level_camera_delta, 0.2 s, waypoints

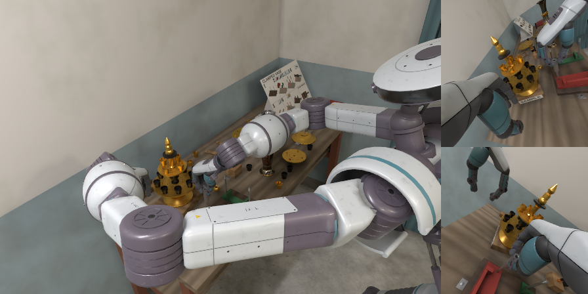R -116 820 928, -3 100 5, -78 -6 62, 7, tips 22 45 153, 30 73 154, 6 72 154. L -342 780 858, 0 100 0, -20 0 -98, 43, tips 21 -26 153, 30 -89 155, 5 -90 155. Base. Camera 983, -4 56 83, 100 7 0

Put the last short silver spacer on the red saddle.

R500533501500500500493t500513496i499492498m500494497 L500500500500500500501t500500500i500500500m500500500 B500500500
